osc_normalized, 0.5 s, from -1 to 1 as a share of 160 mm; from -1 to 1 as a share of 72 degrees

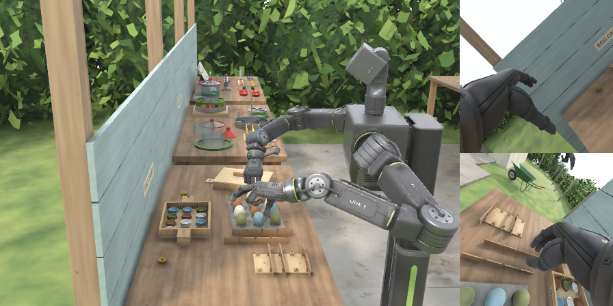R 433 -61 179, -9 11 -99, 14 99 10, 19, tips 13 23 105, 20 55 105, 5 55 105, -8 34 56, -18 32 50. L 420 401 321, 57 -5 -82, -82 7 -57, 81, tips 13 11 103, 20 -89 104, 5 -90 105, -8 -34 56, -18 -32 50. Base. Camera 317 1605 882, 12 -94 -32, -99 -13 0

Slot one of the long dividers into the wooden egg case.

[-0.048, 0.087, -0.060, -0.054, -0.052, 0.121, 0.52, 0.000, 0.000, 0.000, 0.000, 0.000, 0.000, 0.000, 0.000, 0.000, 0.000, 0.000, 0.000, 0.000, 0.000, 0.000, -0.001, 0.002, 0.000, 0.000, 0.000, 0.000, -1.00, 0.000, 0.000, 0.000, 0.000, 0.000, 0.000, 0.000, 0.000, 0.000, 0.000, 0.000, 0.000, 0.000, 0.000, 0.000, 0.000, 0.000, 0.000]
